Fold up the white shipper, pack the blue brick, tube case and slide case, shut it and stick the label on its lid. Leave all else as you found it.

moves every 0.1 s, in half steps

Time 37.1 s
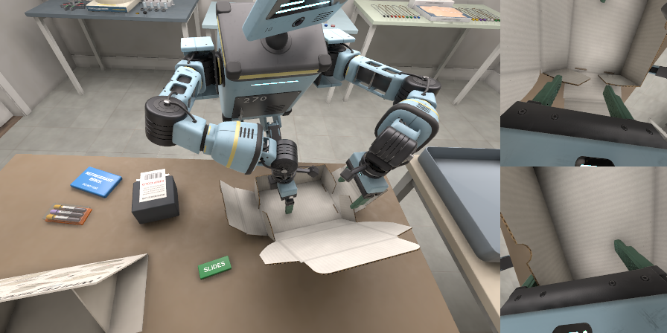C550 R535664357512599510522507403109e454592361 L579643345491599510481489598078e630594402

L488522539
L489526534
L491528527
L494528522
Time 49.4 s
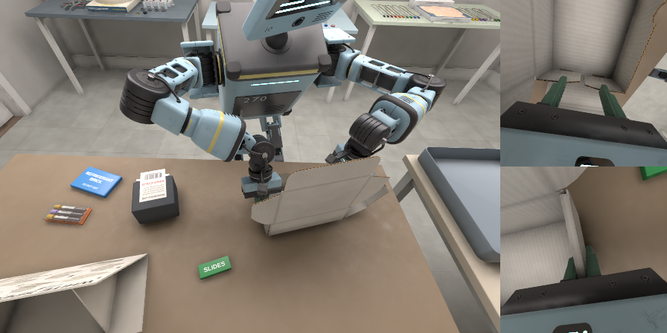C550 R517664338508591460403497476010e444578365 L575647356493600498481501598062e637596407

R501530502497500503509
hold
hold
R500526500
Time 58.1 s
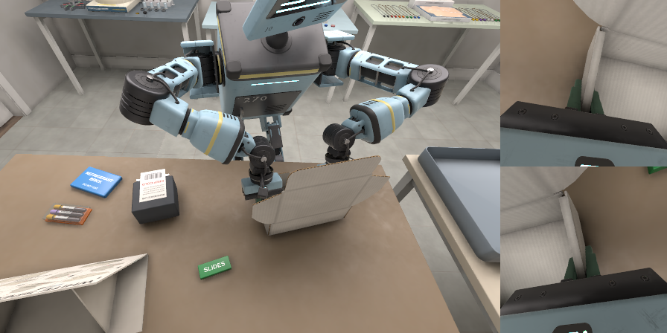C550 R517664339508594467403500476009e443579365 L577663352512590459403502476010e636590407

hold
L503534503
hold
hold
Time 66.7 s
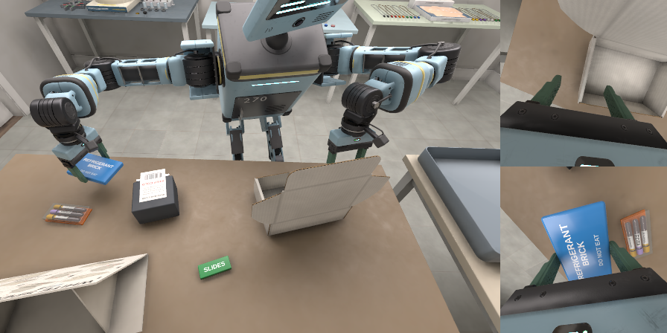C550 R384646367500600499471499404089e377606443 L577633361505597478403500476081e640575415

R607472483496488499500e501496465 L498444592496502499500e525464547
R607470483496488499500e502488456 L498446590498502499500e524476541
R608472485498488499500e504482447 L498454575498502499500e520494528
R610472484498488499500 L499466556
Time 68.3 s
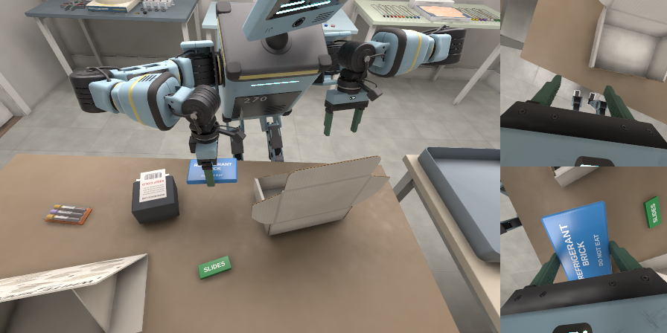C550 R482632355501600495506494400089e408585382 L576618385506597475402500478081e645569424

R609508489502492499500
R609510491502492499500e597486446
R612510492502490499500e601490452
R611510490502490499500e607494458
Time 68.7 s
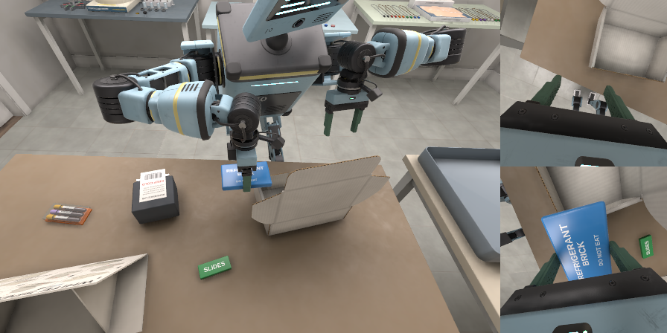C550 R506635353501600497513497401089e429583369 L576618385506597475402500478081e645569424

R611512490502492499500e607498467
R609514491502492501500e611502474
R609510489502490501500e609502483
R607516489502490499500
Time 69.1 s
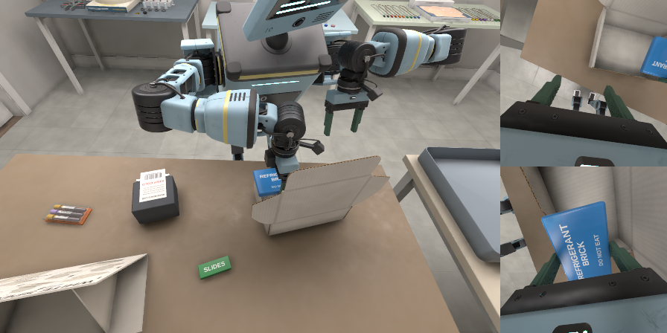C550 R530637351500600499520499402089e453583363 L576618385506597475402500478081e645569424

R591542492502494499500
R571568493500494500500
R540590495
R514598496e515550496
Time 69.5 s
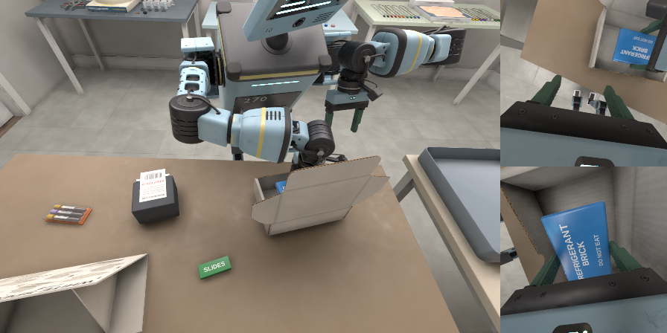C550 R546651350499600500524500403089e470591362 L576618385506597475402500478081e645569424

R499586496e503538497
R496564499
R498534501
R498512501500500500515
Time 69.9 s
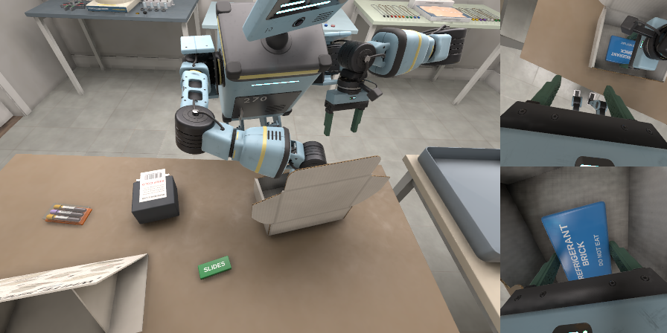C550 R546665350500600500524500403089e470598361 L576618385506597475402500478081e645569425

hold
hold
hold
hold
hold
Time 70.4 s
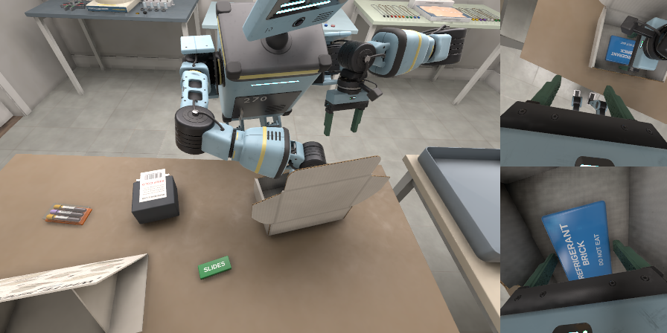C550 R546665350500600500524500403104e470598361 L576618385506597475402500478081e646569425

R500468500
R500434500
R496408499
R485400498500502500497e480444503
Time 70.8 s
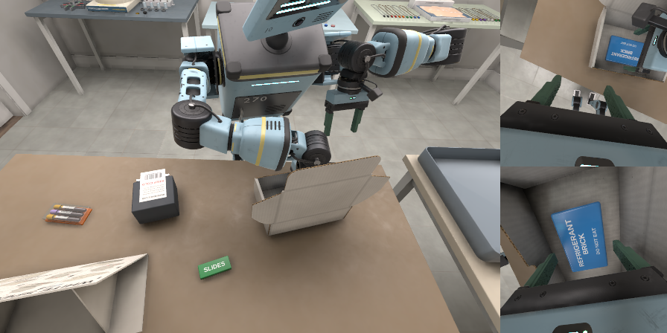C550 R546653350500600500524500403104e469592361 L576618385506597475402500478081e646569425

R455412494e455450504
R423432492500504500495e422462505
R400460490500506500500e402480506
R392476490500506500497e399488511
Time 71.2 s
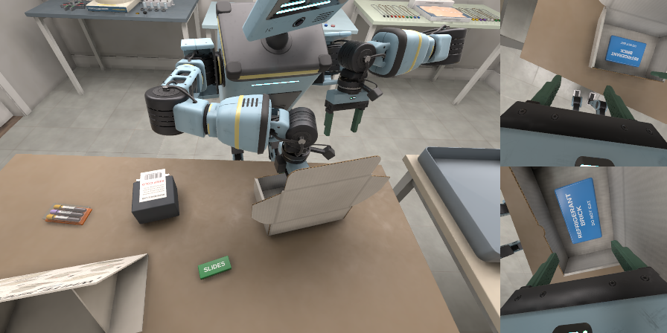C550 R531638348500600499521499402098e454584363 L576618385506597475402500478081e646569425

R389484489498506501500e393492519
R389486489498506501497
R389484489500506500500
R389484489500506500497
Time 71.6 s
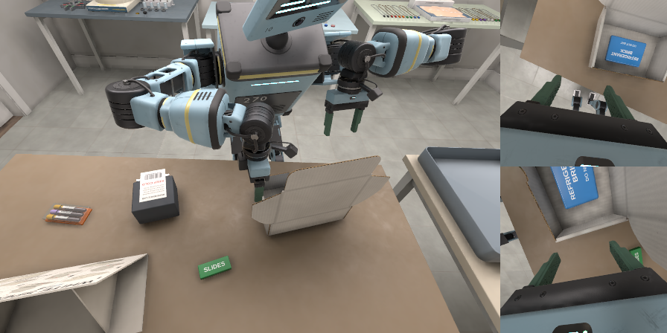C550 R507635346501600498517498401092e432584368 L576618385506597475402500478081e646569425

R387486489500506500500e410504541
R390488491500506500500e417504545
R390488491498506501500e421504551
R389490489499506502495
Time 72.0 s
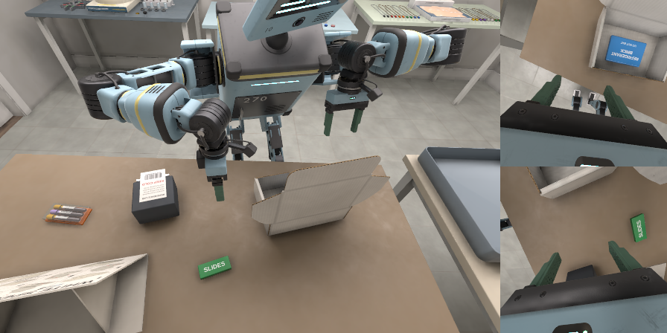C550 R486632344501600498513498401089e412585378 L576618385506597475402500478081e646569425

R389492489501506502500
R388496491500506500500
R388500491500506500500
R388502491501508502500
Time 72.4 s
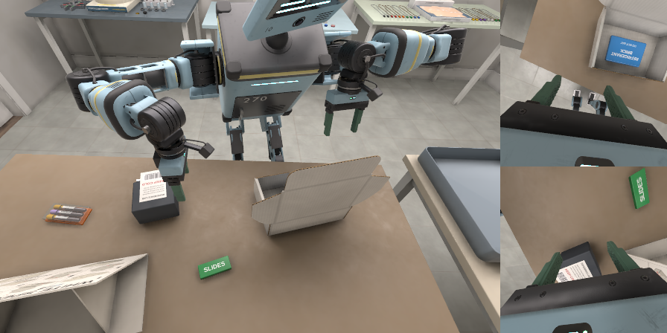C550 R461630341501600497508497400084e398589390 L576618385506597475402500478081e646569425

R388504491501508502500
R388506491500506500497e460514557
R388510493500506500497e465512553
R388512493501506502500
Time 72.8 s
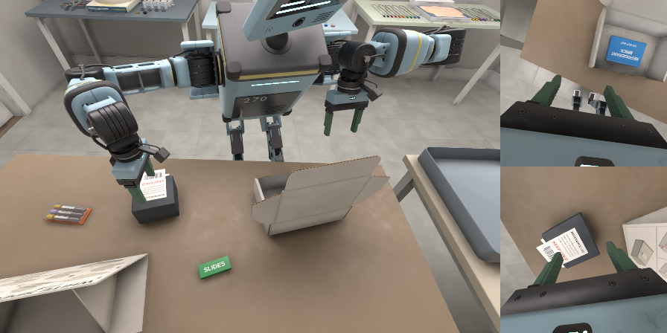C550 R434632339501600497503497400081e389593403 L576618385506597475402500478081e646569425

R388516493501506502500
R388516493501506502500
R391518495502506501500
R391518495502506501500
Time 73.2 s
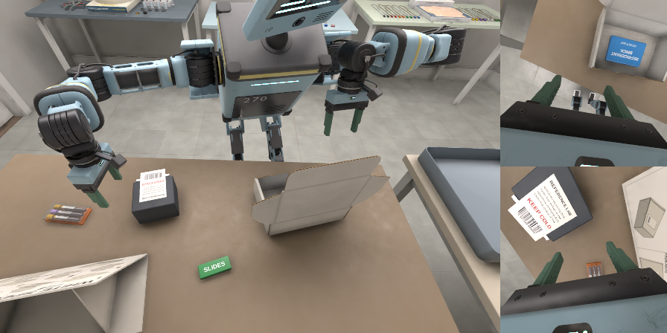C550 R409635338501600499498499400081e384596411 L576618385506597475402500478081e646569425

R388518493501508502500
R391518495500508500500
R391518495500506500500
R390518493501506502500
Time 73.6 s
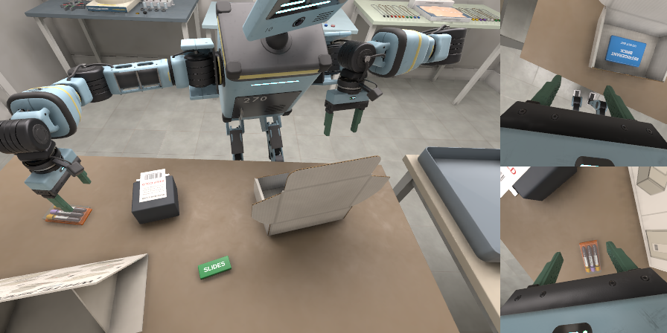C550 R385639337501600500493500400081e383598414 L576618385506597475402500478081e646569425

R398518493501506502500
R415514494501504502500
R453506496
R487502497
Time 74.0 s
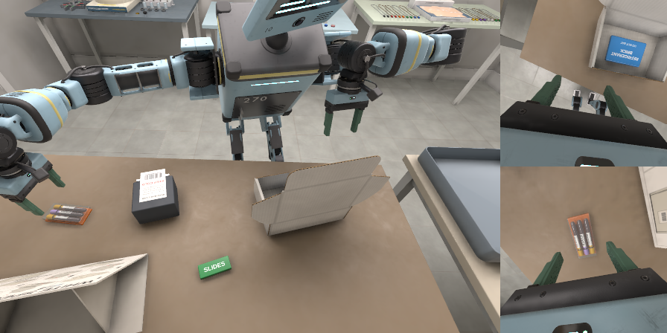C550 R368642336501600500490501400081e384598411 L576618385506597475402500478081e646569425

R499500498
hold
hold
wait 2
R500498500
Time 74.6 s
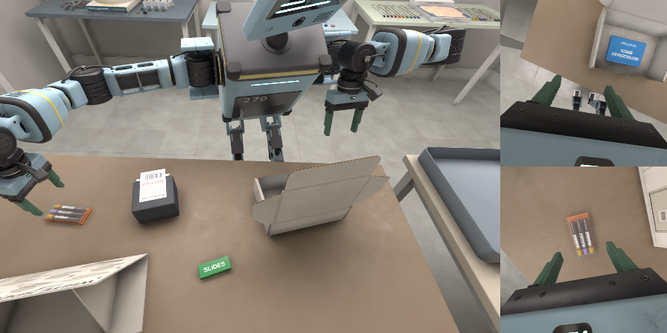C550 R368642336500600500490500400081e384598411 L576618385506597475402500478081e646569425

hold
hold
hold
R498528501
R497560503
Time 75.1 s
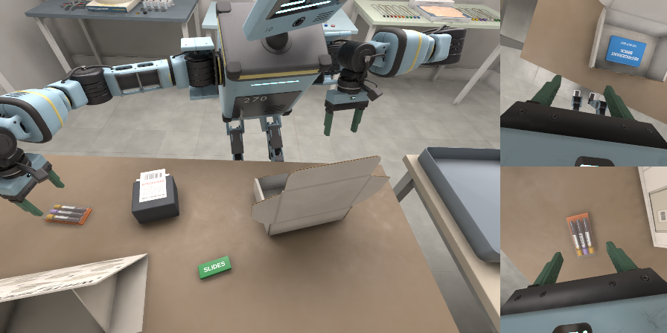C550 R368644336500600500490500400081e384598411 L576618385506597475402500478081e646569425

R495584505
R497588503
R499578502
R500556500
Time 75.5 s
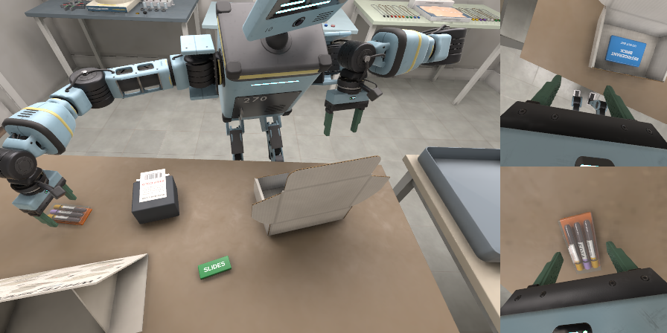C550 R367660336500600500490500400081e383601412 L576618385506597475402500478081e646569425

R500530500
hold
hold
R500498500500502500484
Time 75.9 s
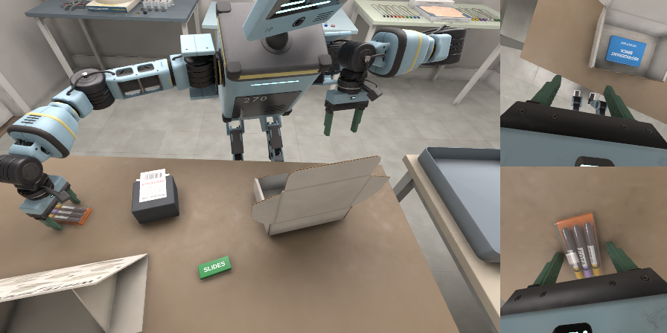C550 R367666336500600500490500400081e384602412 L576618385506597475402500478081e646569425

hold
R500500500500500500500
hold
hold
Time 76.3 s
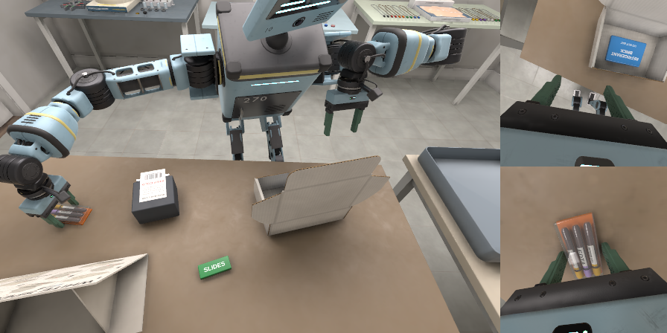C550 R367666336500600500490500401065e384602412 L576618385506597475402500478081e646569425

R500500500500500500460
R500500500500500500460
R500500500500500500460
R500500500500500500490
R500494500500500500490
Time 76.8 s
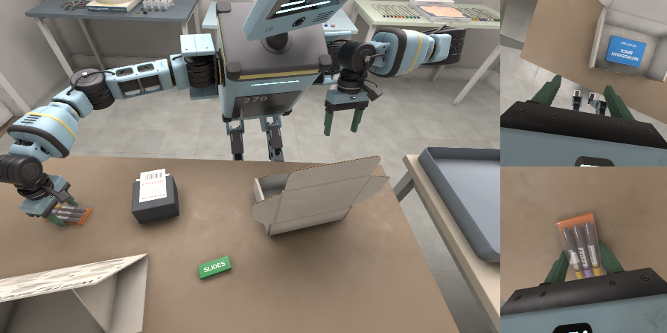C550 R367666336500600500490500401055e384602412 L576618385506597475402500478081e646569425

R500470500500500500490
R500442500
R500422500
R500418500
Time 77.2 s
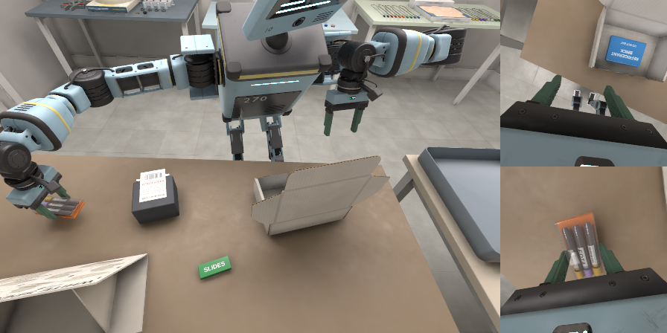C550 R367653336500600500490500401055e383600412 L576618385506597475402500478081e646569425

R500448500
R500482500
hold
hold
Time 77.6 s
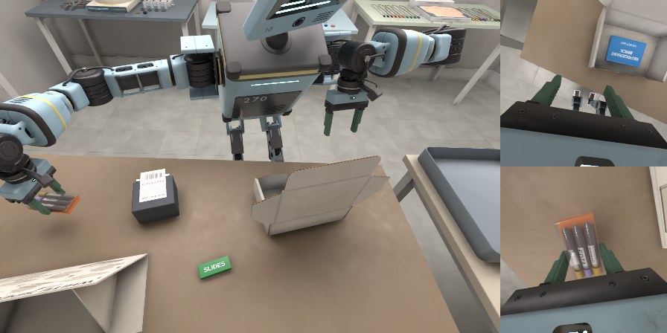C550 R367648336500600500490500401055e383600412 L576618385506597475402500478081e646569425

R532494502500506500500
R563488503500512500500
R588484505500518500500
R601482506500522500500
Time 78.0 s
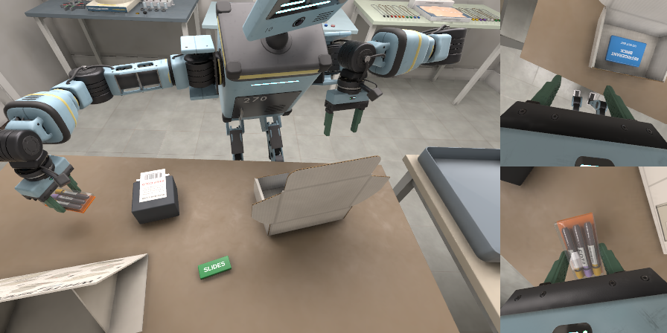C550 R381646337500600500480500402055e383600414 L576618385506597475402500478081e646569424

R607480504500522500500
R609478505501522498500
R611478505501524498500
R609480505499524498500e509488479 Le500500500
